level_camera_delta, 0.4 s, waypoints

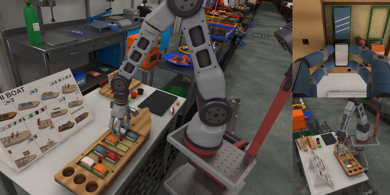R -65 610 698, 0 100 -1, -45 -1 -89, 28, tips 18 -21 146, 18 23 147, -18 22 146, -18 -21 146. Base. Camera 1507, 5 52 85, 100 -10 0

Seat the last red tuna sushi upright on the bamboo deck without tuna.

R504479504501501500502t500499500i500500500m500500500r500500500 B500500500
